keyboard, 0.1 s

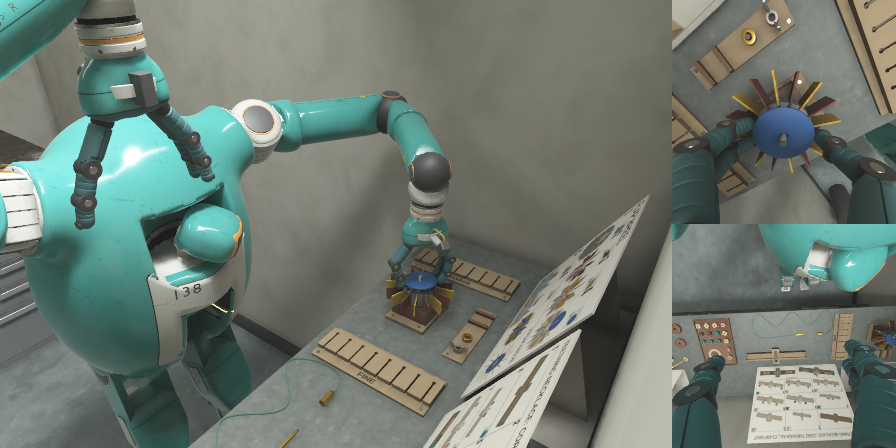R -217 224 493, 0 100 0, 61 -1 79, 126, tips 0 -75 146, 12 74 147, -12 74 147. L 158 569 797, -1 100 4, -96 0 -27, 65, tips 0 42 146, 12 -40 147, -12 -40 147. Base. Camera 660, -1 48 87, 100 2 0

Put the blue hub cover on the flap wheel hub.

L> r4 z10 thumb 0 3 0 index 0 -3 0 middle 0 -3 0
